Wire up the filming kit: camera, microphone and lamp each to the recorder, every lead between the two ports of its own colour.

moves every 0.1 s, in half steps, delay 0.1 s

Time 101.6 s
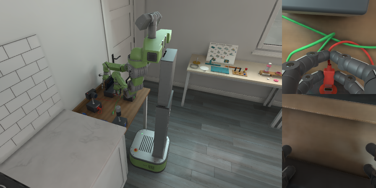C537 R395766644489598481515520597112t518436647i518564647m482564647r482436646e472691624 L436769607499600503468503405000t518507645i518495645m482486647r482515647e476712538

R508506495 L493498500
R508502495 L493498500t500488493i500517490m500523489r500477489
R508502495 L493498500t500478486i500531478m500537478r500462478
R509504494 L493496500t500477485i500531476m500539476r500461475
R509506494 L492496502t500475484i500534473m500541472r500458472
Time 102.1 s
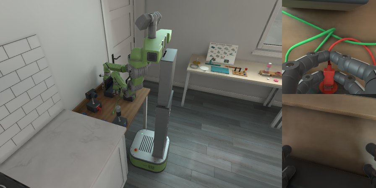C537 R397767643489598481516520597112t518436647i518564647m482564647r482436646e473692623 L434769607499600503468503405000t518506643i518496644m482486646r482514646e475711539

R511508493 L491496504i500535474
R514510492 L489494503t500475485
R515514491 L486494503m500541473
R515516491 L486494503t500475485i500536474
R516516489 L486494503t500474484i500537473
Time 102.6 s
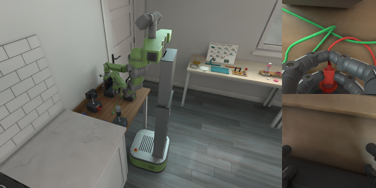C537 R397768643488597481518521596112t518436647i518564647m482564647r482437646e474693623 L433769608500600503468502405000t518505643i518496644m482487646r482514646e474711540

Rr500499501
hold
hold
Rr500498500 Lt501474484i500538472
hold
Rr500497499
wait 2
Rr500496499
hold
R517518487 L489492503
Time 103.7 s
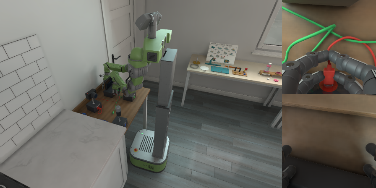C537 R397768644488597480519522596112t518436647i518564647m482564647r482437647e473693623 L432769608500600503468502405000t519504644i518495645m482487646r482514646e473710540

Rr500496499 L488492504
R520520487r500496499 L485492505
R521520485 L485492505502500504500
hold
Rr500496499
